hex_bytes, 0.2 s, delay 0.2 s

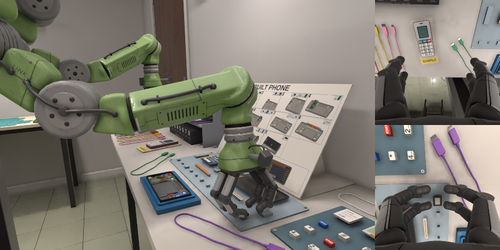R 108 279 454, 6 99 -16, -93 0 -37, 22, tips 18 -19 131, 18 19 131, -18 19 131, -18 -19 131. L -145 130 997, 0 100 0, 36 0 -93, 126, tips 18 74 147, 18 -74 147, -18 -74 147, -18 74 147. Base. Camera 303, -1 19 98, 100 5 0

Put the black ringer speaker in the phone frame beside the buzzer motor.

7F7801830800800800D26800800800800800800800800800800800800800800800800800800000800800800800800800800800800800800800800800800
